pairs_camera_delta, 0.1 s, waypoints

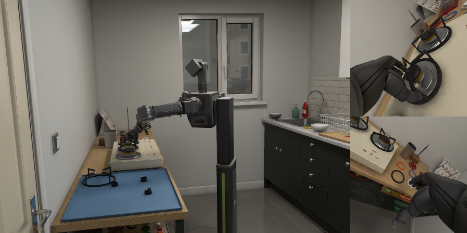R 0 -5 2619, 4 99 13, -99 3 12, 81, tips 13 -11 103, 18 89 104, 3 90 105, -10 91 102, -23 86 87. L -312 184 2180, -14 96 26, 80 26 -54, 36, tips 15 -6 105, 12 -71 105, 5 -38 53, -8 -36 47, -18 -35 42. Base. Camera 609, -3 -99 -14

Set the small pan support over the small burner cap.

R: position x=+0 y=+0 z=+0 thumb thumb_x=+0 thumb_y=-1 thumb_z=+0 middle middle_x=+0 middle_y=-1 middle_z=+1 ring ring_x=+0 ring_y=+0 ring_z=+0 little little_x=-1 little_y=+2 little_z=-2 | L: position x=+1 y=+7 z=+1 rotation rx=+0.0 ry=-0.5 rz=+0.1 grip=-15 thumb thumb_x=+0 thumb_y=-31 thumb_z=-6 index index_x=+3 index_y=+29 index_z=-6 middle middle_x=+0 middle_y=+0 middle_z=+0 ring ring_x=+0 ring_y=+0 ring_z=+0 little little_x=+1 little_y=+1 little_z=+1 | base forward=+0 left=+0 turn_left=+0.0
